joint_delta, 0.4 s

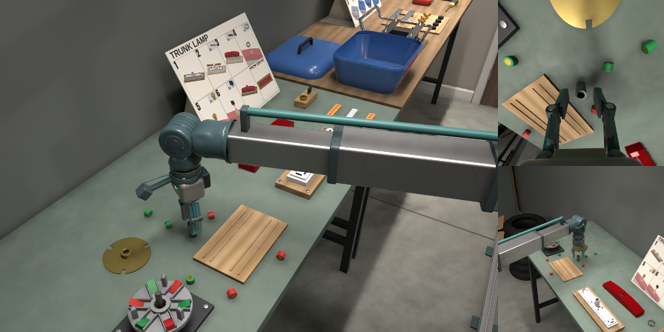R joints 1 88 231 166 0 -88 -44, 905 -17 46, 0 0 -100, 68 -73 0, 42. Torso joints 657. Base. Camera 607 626 721, 20 -78 -60, -97 -25 0

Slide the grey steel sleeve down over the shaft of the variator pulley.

R500500500500500500500467 B500500500
